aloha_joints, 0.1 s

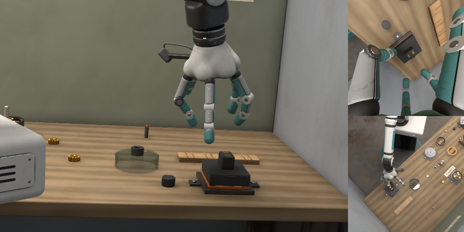R joints -3 16 115 5 33 31, 597 44 152, 28 6 -96, 83 -52 21, 74, tips 0 -45 147, 113 -37 129, 26 36 147, -26 36 147, -113 -36 129. Torso joints 695. Base. Camera -136 -694 372, 63 75 -21, 77 -63 7
[-0.059, 0.285, 2.004, 0.085, 0.568, 0.538, 0.46, 0.000, -0.045, 0.147, 0.113, -0.037, 0.129, 0.026, 0.036, 0.147, -0.026, 0.036, 0.147, -0.113, -0.036, 0.129, 0.695, 0.000, 0.000, 0.000]

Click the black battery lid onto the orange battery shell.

done
